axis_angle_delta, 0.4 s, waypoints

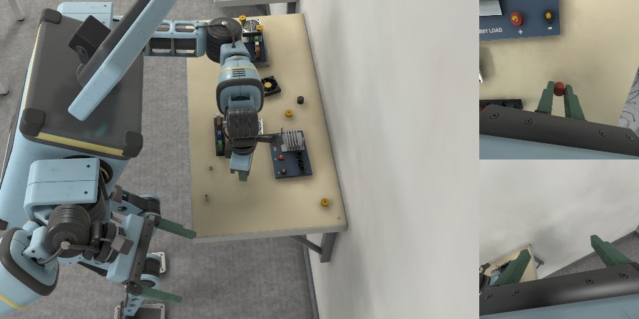R 289 -451 342, 85 -15 -51, -25 -96 -13, 110. L 427 -62 41, 0 0 -100, -25 -97 0, 19. Base. Camera 386 -881 1272, 2 57 -82, 100 -8 -3

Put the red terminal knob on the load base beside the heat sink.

right position: 0.0 0.0 0.0
left position: 6.2 4.0 1.3; rotation: -0.73 0.48 0.49 0.1; gripper: 0.0
base: 0.0 0.0 0.0
